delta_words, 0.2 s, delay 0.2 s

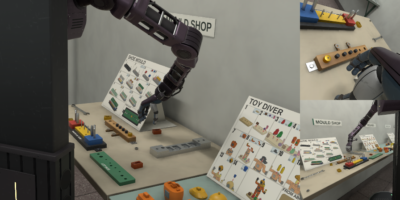R 13 509 1539, 0 100 1, -85 -1 53, 47, tips 12 9 105, 18 69 106, 4 69 105, -10 69 102, -23 71 92. Base. Camera 594, 1 27 96, 100 -4 0

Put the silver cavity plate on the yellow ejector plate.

R right 0 close 1t500500500i500501500m500500500l500500500 B540514366
